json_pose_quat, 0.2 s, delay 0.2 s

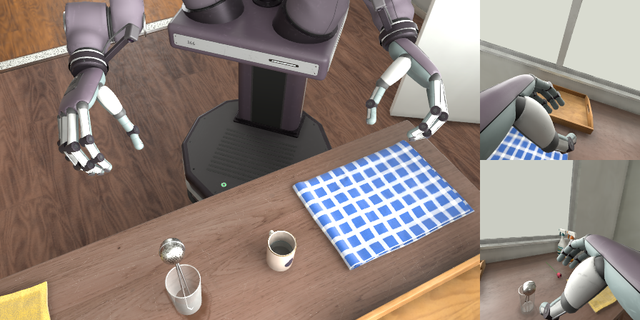R 701 -37 263, 36 61 -70, 91 -6 42, 82, tips 15 -6 140, 21 91 141, 4 91 141, -12 91 136, -27 94 121. L 506 377 283, 78 -16 -60, -27 -96 -10, 56, tips 15 -8 140, 21 -79 140, 4 -80 140, -12 -78 136, -28 -80 121. Camera 1062 298 807, -59 -21 -78, -33 94 0
{"right": {"position": [0.701, -0.037, 0.263], "rotation": [0.076, -0.620, -0.683, -0.378], "gripper": 0.082, "thumb": [0.015, -0.006, 0.140], "index": [0.021, 0.091, 0.141], "middle": [0.004, 0.091, 0.141], "ring": [-0.012, 0.091, 0.136], "little": [-0.027, 0.094, 0.121]}, "left": {"position": [0.506, 0.377, 0.283], "rotation": [0.018, 0.883, -0.146, 0.446], "gripper": 0.056, "thumb": [0.015, -0.008, 0.140], "index": [0.021, -0.079, 0.140], "middle": [0.004, -0.080, 0.140], "ring": [-0.012, -0.078, 0.136], "little": [-0.028, -0.080, 0.121]}}

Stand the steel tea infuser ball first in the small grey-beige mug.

{"right": {"position": [0.739, 0.043, 0.214], "rotation": [-0.052, -0.641, -0.701, -0.309], "gripper": 0.083, "thumb": [0.015, -0.007, 0.139], "ring": [-0.013, 0.091, 0.136]}, "left": {"position": [0.553, 0.346, 0.285], "rotation": [-0.006, 0.844, -0.306, 0.441], "gripper": 0.039, "thumb": [0.016, -0.022, 0.139], "index": [0.021, -0.068, 0.139], "middle": [0.004, -0.073, 0.139], "ring": [-0.012, -0.075, 0.136], "little": [-0.027, -0.078, 0.121]}}
